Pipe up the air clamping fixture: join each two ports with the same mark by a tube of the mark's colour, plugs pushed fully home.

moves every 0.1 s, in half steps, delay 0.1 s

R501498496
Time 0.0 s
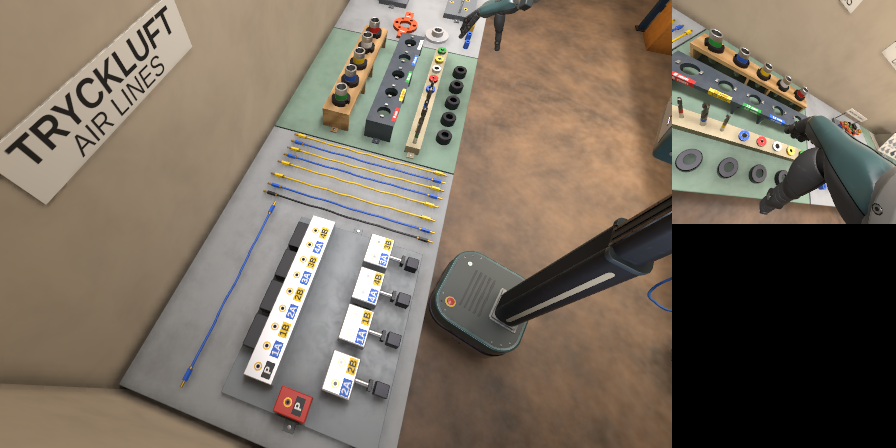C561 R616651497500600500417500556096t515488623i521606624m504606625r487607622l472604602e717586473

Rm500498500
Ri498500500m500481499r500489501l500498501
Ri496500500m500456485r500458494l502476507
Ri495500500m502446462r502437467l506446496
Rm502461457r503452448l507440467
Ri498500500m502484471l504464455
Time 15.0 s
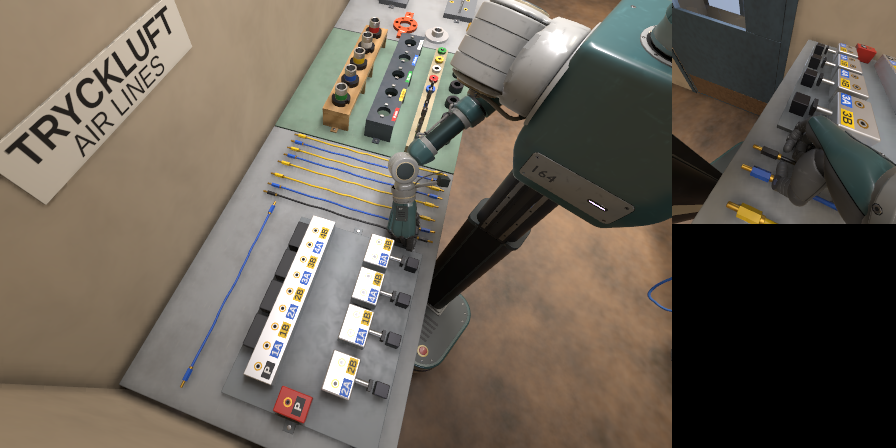C561 R562708349541591496469509405006t518531606i519562606m506543574r490540566l478539560e603613407

hold
hold
Ri499502503
Rt500505500i500497502
hold
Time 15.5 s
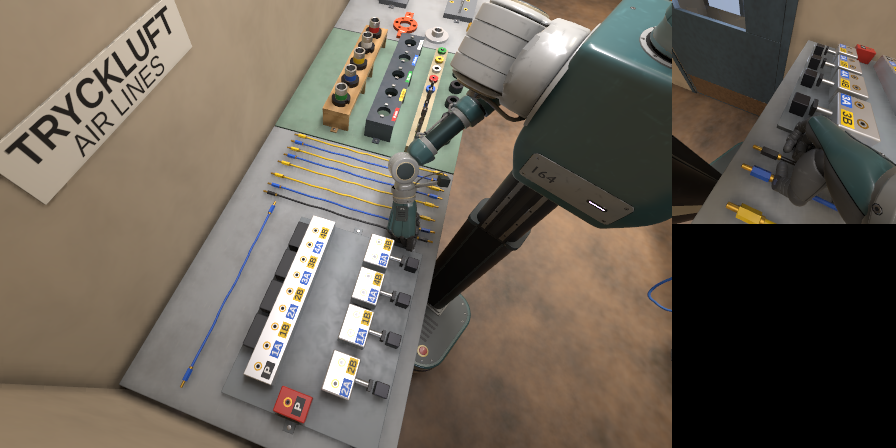C561 R562708349540591495469509405006t518531606i518561606m506543574r490540566l478539560e603613408

Ri500497501
Rt500503500i500497501
Ri500497502
Rt499502500i500497502
Rt499503500i500497501
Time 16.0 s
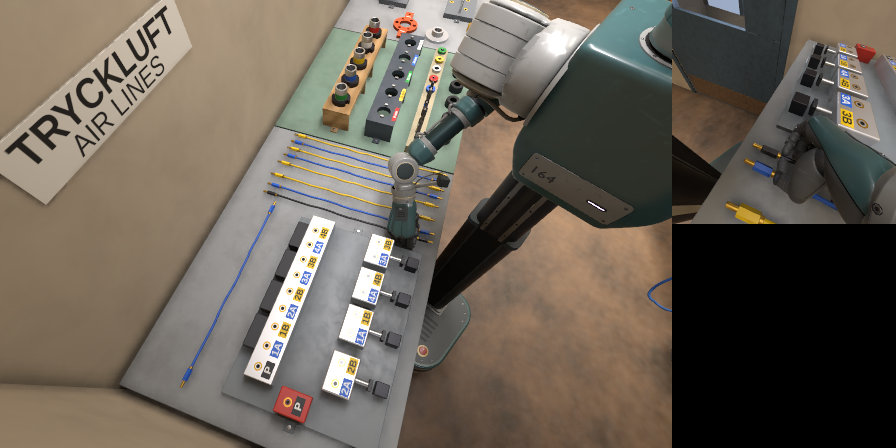C561 R562708349540591496469509405000t518536607i519555607m506543574r490540566l478539560e603613408

Ri499502501
Rt499505500
Rt499503498i500498499r500500499
Rt500505496i501494498m500500497r500500497l501500497
Rt501508494i502491496
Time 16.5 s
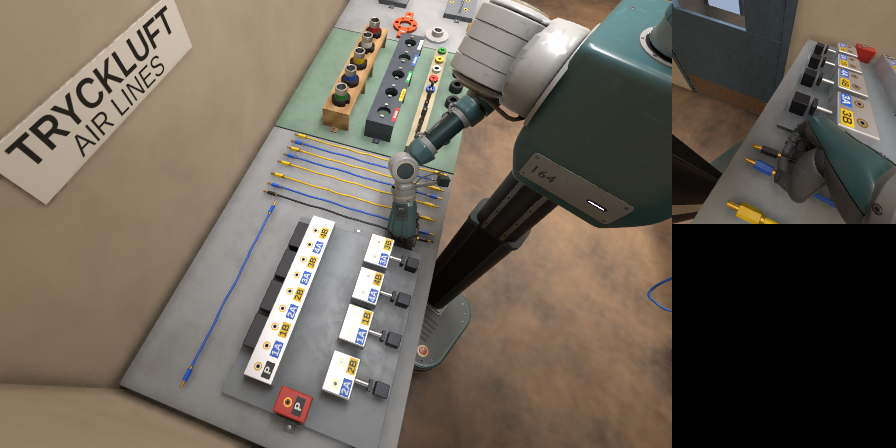C561 R562708350540591496469509405000t518538607i519556607m506543574r490540566l478539560e603613408

R500502500m500500497r500500497
R502492500m500500497r500500497l501500498e492490513
R502476500m500500497l501500498e486478526
R500460498t499506497i499495498m500500497r500500497l500500498e481466539
R499458496t499503498i499497499m500500497l500500498e477466538
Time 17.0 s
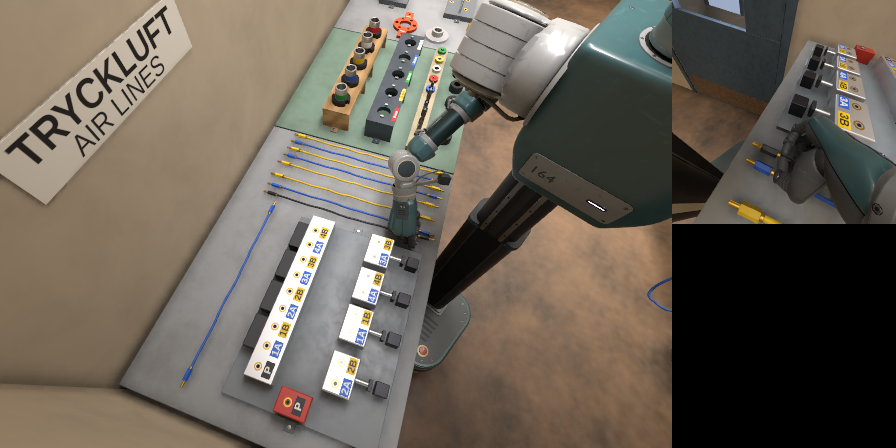C561 R562705350540591496469510405000t519538606i520554606m506543568r491540561l480539555e602611410

R501466496t499504498m500500497r500500497l500500498e480470531
R502478498m500500497r499501498l500501498e487480520
Rm500501498
Rl500501499
Rr500501499l500501499
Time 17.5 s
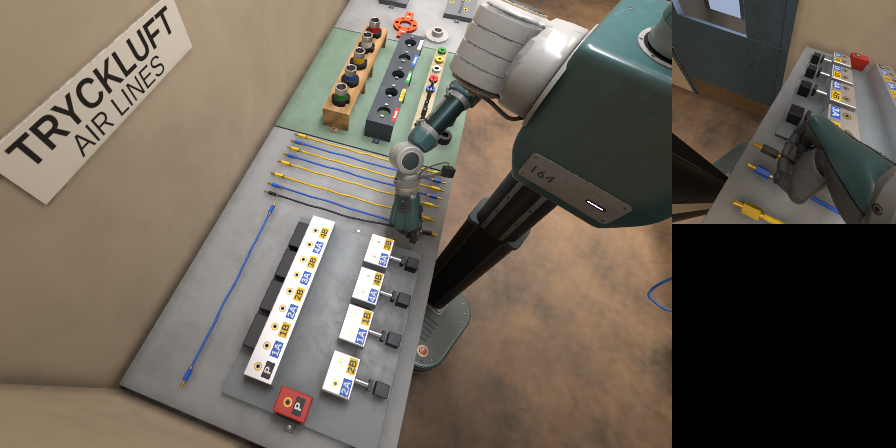C561 R562699350540591496469510405000t518537607i519554607m506544564r490541558l478541552e598605417

hold
R497498496t500508496i501493497m500500501r500501500
R495492493501500504500t501513492i502489494l500500501e507500495
R488482486499496510500t501516490i503487492m500501500r500501500l501500500e515500490
R478470475500494516500i503487492m500501499r500501499e518500487
R462462461498490529500l500501499e509502493
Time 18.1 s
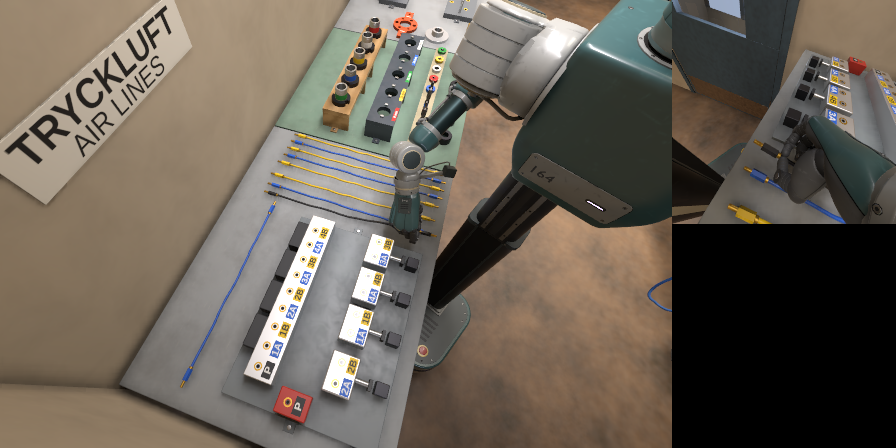C561 R560696348536593496471508405000t518538607i519553607m506545564r490542557l479541552e600605416

R446460447495488539500m500500499e485500510
R432462435491488550500e457502524
R423466428486488557500i503487492e445508526
R421470424482490559500t502519488i504484490e462524505
R420472420480492559500t502522485i504482487e482538486
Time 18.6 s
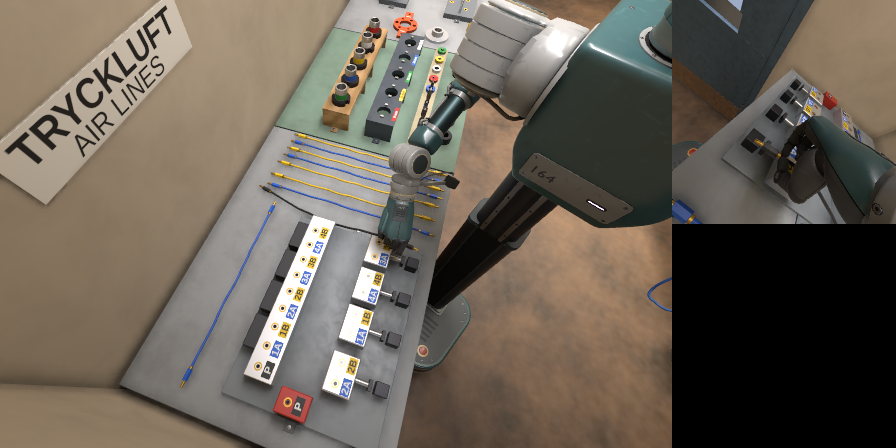C561 R543687333498600491480491402000t518538607i519553607m506545563r490543556l478542551e595606418

R420474418480494559500t503525482i505479484e488548473
R416476419480496561500m500500499r500501499e485556466
R412478417482500561500t502522485i504481487l500500499e484566456
R407480414486502560500t502518488i504484490
R407482412492502560500t501516489i503486491
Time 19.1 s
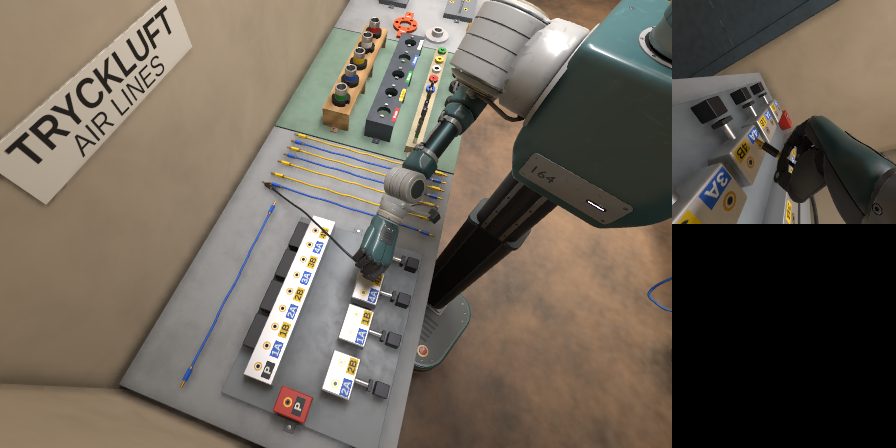C561 R519680312448582475495468405000t518538607i519553607m506545562r490544556l478542551e591620410

R407484410498502559500t502520486i504483488
R407484410504502558500t503523483i505480485
R405486410508502557500t503525481i505478483
R405490410513500551500t504528478i506476480l501500501
R403494411520500540500t505530474i507474476
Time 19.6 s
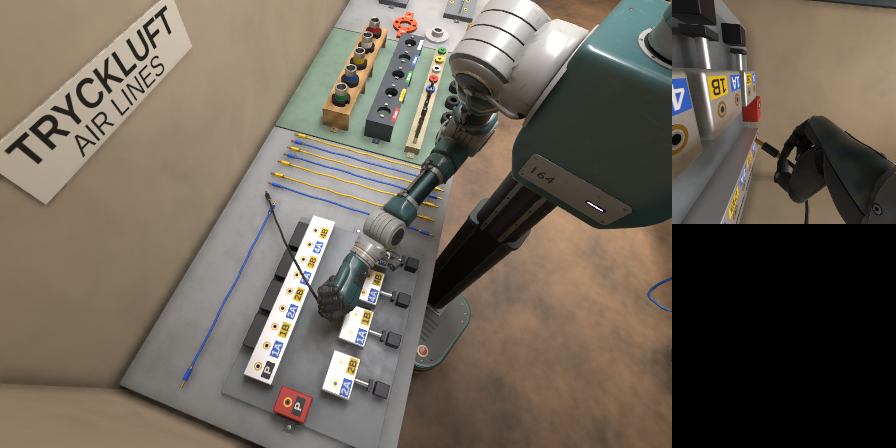C561 R492674290414546477510471405000t518538607i519552608m506545562r490544556l478542550e584640388

R403498415522498527500t505531473i507473475
R408502420525498517500t505531472e431536399
R417506429523500509500e436524406
R433508437519500503500i507472474e444514417
R447508453514500500500e449508440
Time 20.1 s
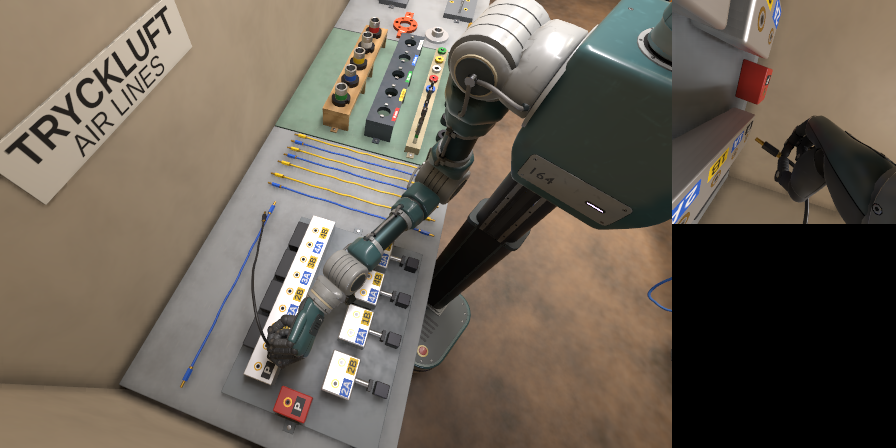C561 R470674271407532483515491401000t518540607i519553608m506545562r490544556l478542551e567651362

R463508467508500501500e462504459
R477506479e474502475
R488504488502500500500t504528476i506474478l500500499e484500486
R495500495t504525480i506477482m500501498r499501498l500501498e489500493
Rt503521484i505480485e494500499
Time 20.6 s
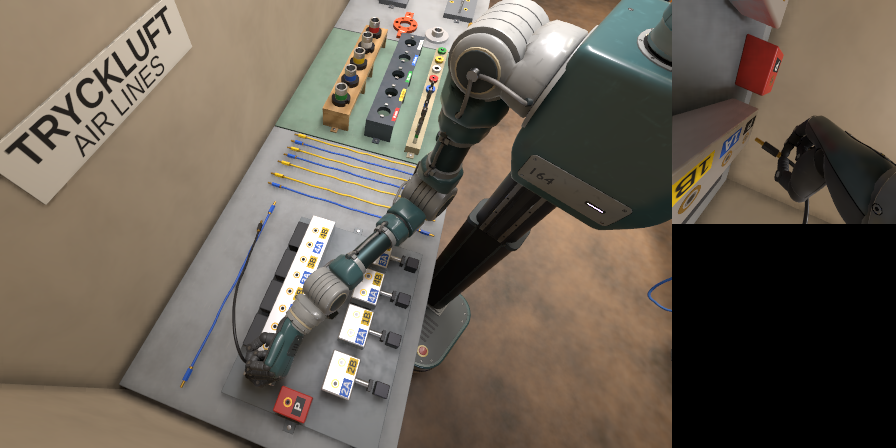C561 R460676262407533486514499401000t518540608i519553608m506545562r490544556l478542550e558653351

Rt502518488i504483489
Rt502517488i504484489m500500501l500499501
Rr500500501
hold
Rm500500501r500499501
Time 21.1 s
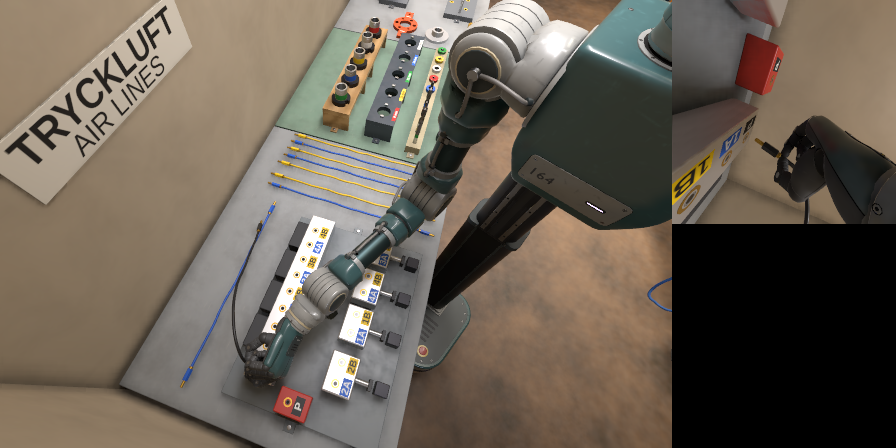C561 R460676262407533486514498401000t518539608i519553608m506546561r490544555l477542550e558653351

R504498501
R505498503
hold
hold
hold
R504498499508500501500
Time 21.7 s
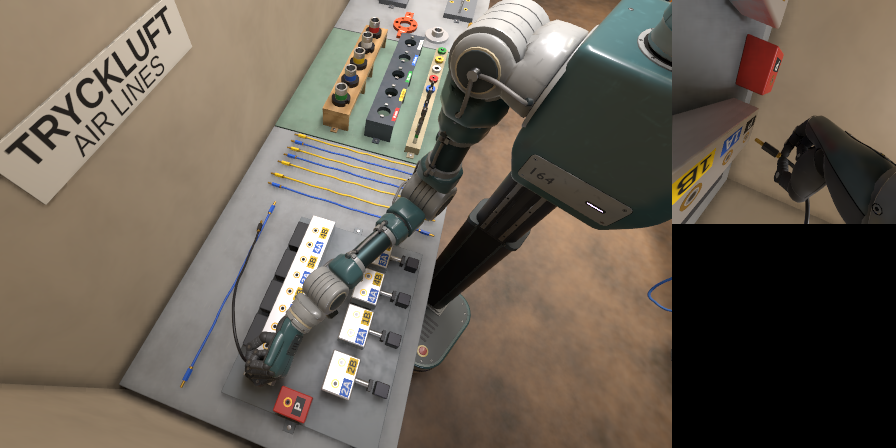C561 R460676263407533486514498401000t518539608i519553608m506546562r490543556l477542550e558653352

R506498499519500503500
R506496497523500505500e502500486
R506498499521500503500
R504498501512500502500
hold
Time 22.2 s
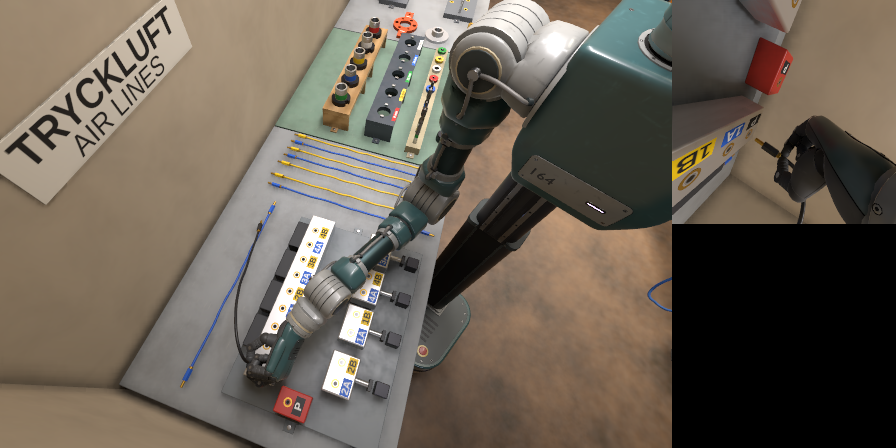C561 R461676263406533491514513402000t518539608i519553608m506546562r490543556l477542550e559653349

R502498500502500500500
hold
hold
hold
R506506497
R505512495
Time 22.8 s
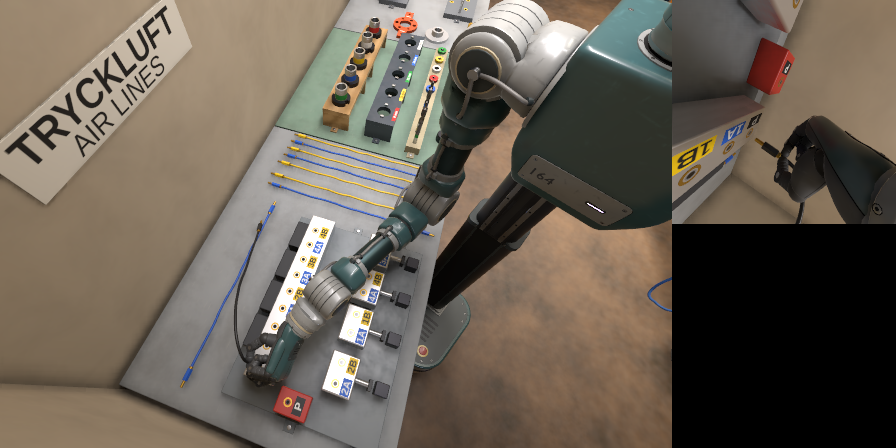C561 R460676263406533491514515402000t518539608i519553608m506546562r490543556l477542550e559653348

R505516495
R504514497
R506510499498500500500
R508506501496500501500
R510506503494500499500
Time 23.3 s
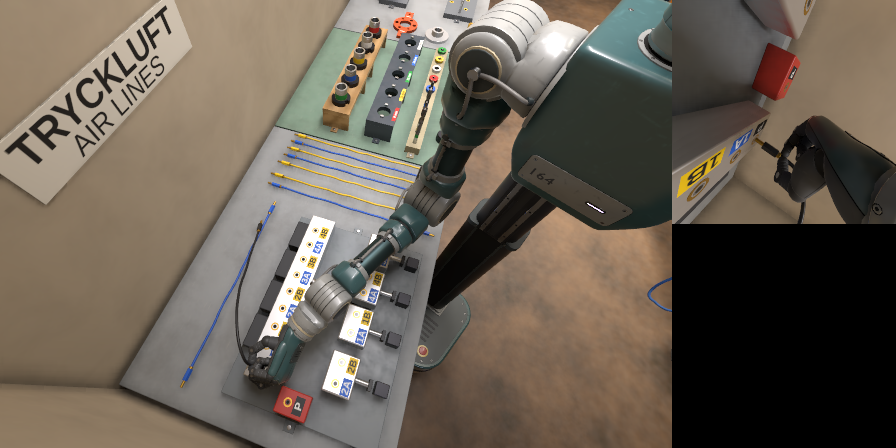C561 R461679262406533491514514402000t518539608i519553608m506546562r490543556l477542550e559653348

R510504503494500499500
hold
Rt502521485i504481486
R504502499t503524482i505479484l501500501
Rt504526479i506477481
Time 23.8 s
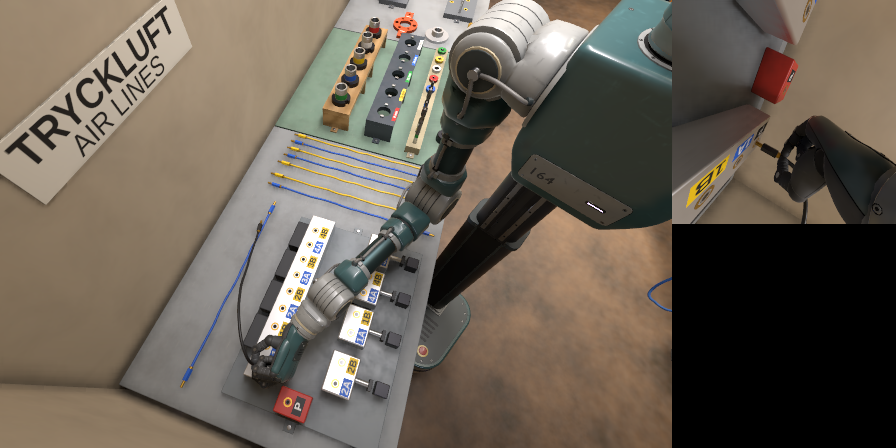C561 R462680262406533490514510402000t518539608i519553608m506546562r490543556l477542550e560653349

Rt504529476i506475478
Rt505532471i507472473
R504508499
R504514501
R505524503i508471473
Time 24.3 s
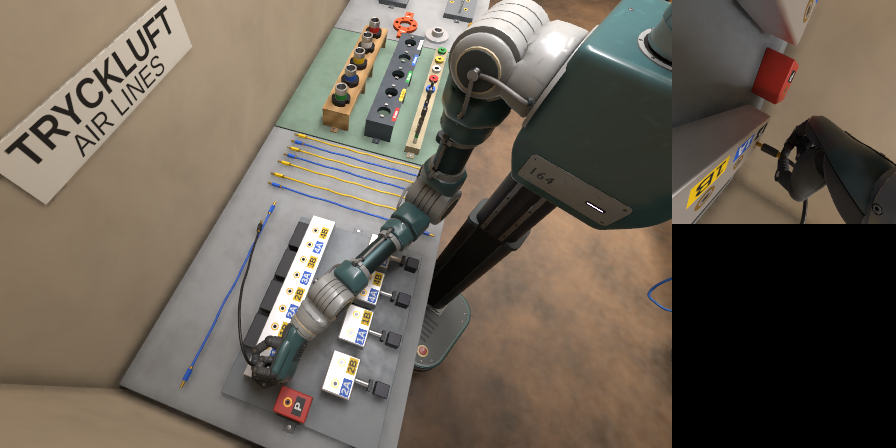C561 R462680262406532490514510402000t518540608i519554608m506546562r490543556l478542551e560653349

R507532505
R507536505
R507540505
hold
Rt506530471
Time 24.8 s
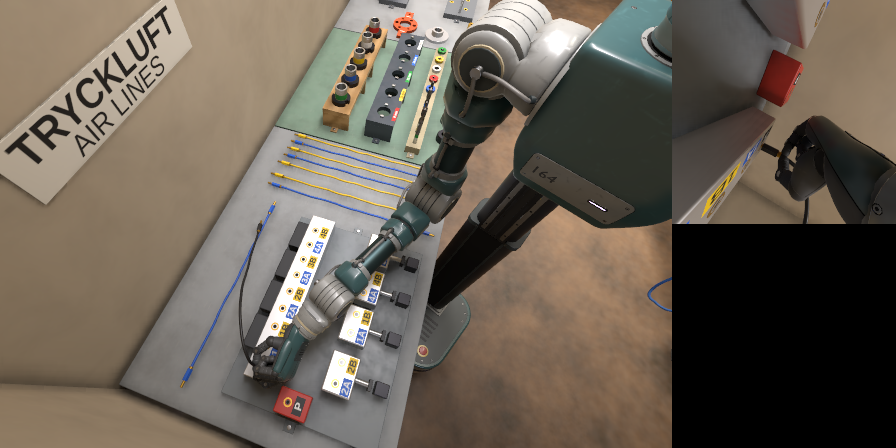C561 R462683262406531489514509401000t518541608i519554608m506546562r490543556l478542551e560652349

hold
hold
hold
R506528501503500495500t505528475i507473476m500499501r500500501
R506524501t502515486i503485488m500499504r500499502l500500502
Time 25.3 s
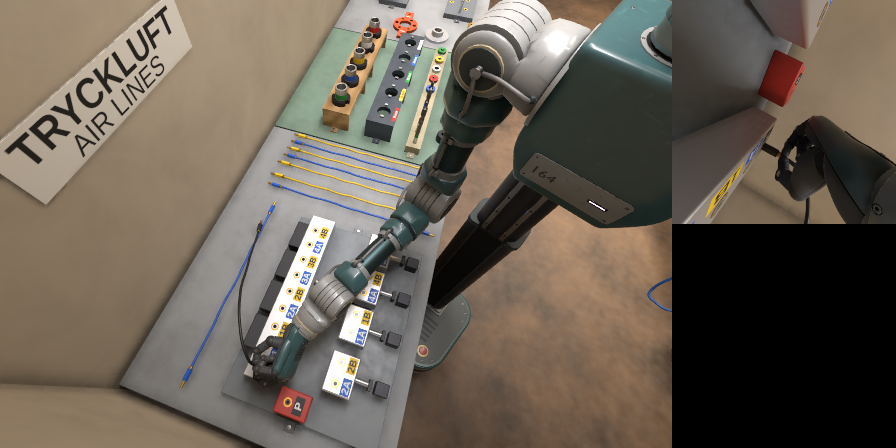C561 R462683262406531489514509401000t518541608i519554608m506546562r490543556l478542551e559653349

R506516503t500499497i500502497m500499506r500499505l501497505
R505508503t500491499i499509500m500499506r500498505l501496506
R506502503t499490500i499510501l501498506
R510496501i499509501m500500502r500500502
R514484500t499498500i499503500m500500505r500500502
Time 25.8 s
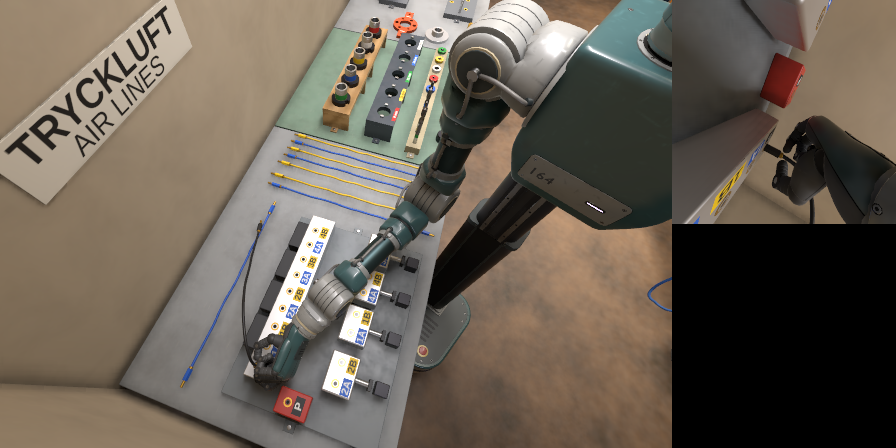C561 R463683263406534490515510402007t518531606i518563608m506544569r490541562l479538558e560653350

R523484505t500501500i500499500r500500502e512498514
R530480512500498500500r500500502e506498531
R529476520499494496500r500500502e495498547
R519474538502486488500e459494581
R504476556505478479500r500499501e415482613
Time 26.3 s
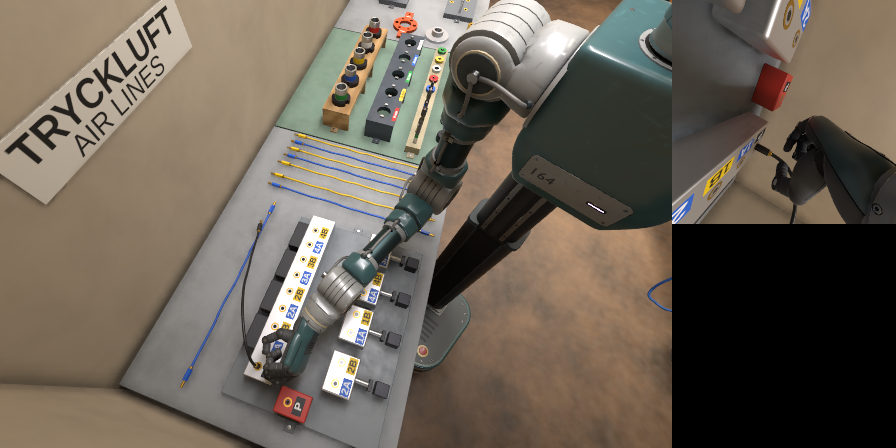C561 R468679265407534488516510402007t518531607i518563608m506544574r490541565l479539559e562652355

R489482576510470470500e381462634
R480486590513464466500e369440633
R475488596517460463500e372422621
R475488598521458463500e375406604
R472494601523458464500e379394586
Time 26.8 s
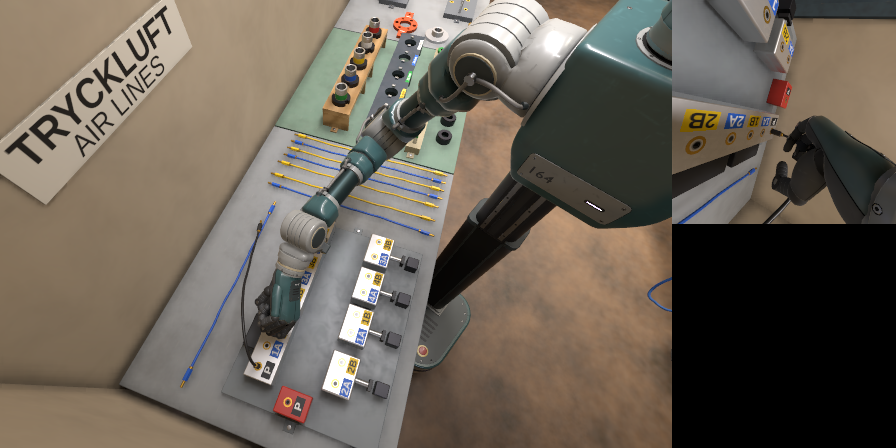C561 R465676286427561468548511413007t518532607i518563608m506544574r490540566l479539559e536641386

R468504605528456466500e393398557
R463518608531456465500e413420524
R462530606534456469500
R464540606537456473500
R466546606541456474500
